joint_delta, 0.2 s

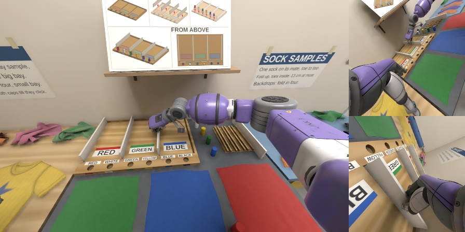R joints 103 50 -89 92 71 -35 -31, 627 -183 62, 45 -20 -87, 37 93 -2, 3, tips 16 38 124, 24 56 126, 7 55 125, -10 43 56. L joints 57 99 -26 123 114 -53 -27, 400 300 202, 0 0 -100, -64 77 0, 96, tips 15 12 123, 21 -106 124, 4 -106 125, -13 -107 122. Torso joints 398. Base. Head -28 36. Camera 174 -41 493, 71 -38 -59, -47 -88 0

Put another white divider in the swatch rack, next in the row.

R497499500498498503500497t501519492i498490497m499490495r500500500
